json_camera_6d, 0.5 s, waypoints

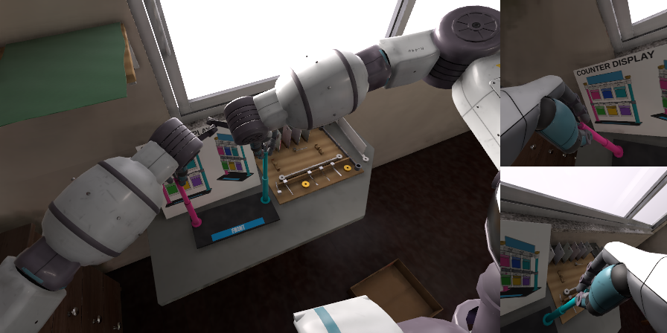R 41 -46 786, 6 63 77, 47 -70 53, 1, tips 23 46 153, 29 65 152, 6 71 155. L -215 34 737, 7 64 77, 80 43 -42, 15, tips 21 -40 153, 30 -75 155, 6 -76 154. Base. Camera 865, -5 -64 -77
{"right": {"position": [0.041, -0.046, 0.786], "rotation": [-0.878, -0.334, 0.343, 0.474, -0.699, 0.535], "gripper": 0.001, "thumb": [0.023, 0.046, 0.153], "index": [0.029, 0.065, 0.152], "middle": [0.006, 0.071, 0.155]}, "left": {"position": [-0.215, 0.034, 0.737], "rotation": [0.599, -0.641, 0.480, 0.798, 0.429, -0.424], "gripper": 0.015, "thumb": [0.021, -0.040, 0.153], "index": [0.030, -0.075, 0.155], "middle": [0.006, -0.076, 0.154]}, "base": [0.000, 0.000, 0.000]}

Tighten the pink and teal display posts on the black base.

{"right": {"position": [0.042, -0.046, 0.787], "rotation": [-0.880, -0.330, 0.341, 0.471, -0.697, 0.541], "gripper": 0.000, "thumb": [0.023, 0.062, 0.148], "index": [0.029, 0.061, 0.150], "middle": [0.007, 0.063, 0.152]}, "left": {"position": [-0.214, 0.034, 0.736], "rotation": [0.678, -0.585, 0.445, 0.733, 0.496, -0.465], "gripper": 0.007, "thumb": [0.021, -0.041, 0.153], "index": [0.030, -0.069, 0.155], "middle": [0.006, -0.068, 0.154]}, "base": [0.000, 0.000, 0.000]}
